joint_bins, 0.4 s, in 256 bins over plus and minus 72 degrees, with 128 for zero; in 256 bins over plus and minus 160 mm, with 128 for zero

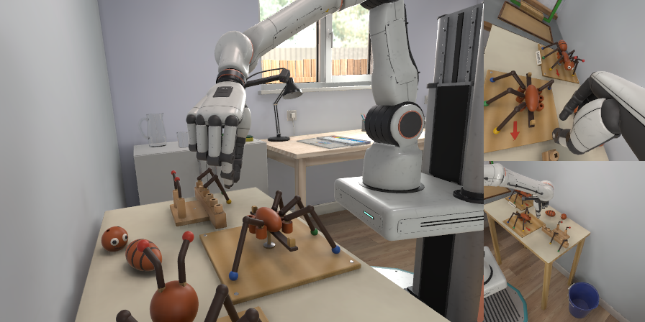R joints -7 3 115 32 57 -105, 537 195 840, 4 4 -100, 37 93 5, 8, tips 21 46 177, 22 87 178, 9 62 106, -14 57 94, -31 56 85. Torso joints 315. Base. Camera 582 763 992, -12 -97 -21, -99 13 -5

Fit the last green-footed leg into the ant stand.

129 120 137 128 107 160 14 128 128 128 128 128 128 128 128 128 128 128 128 128 128 128 128 128 128 128
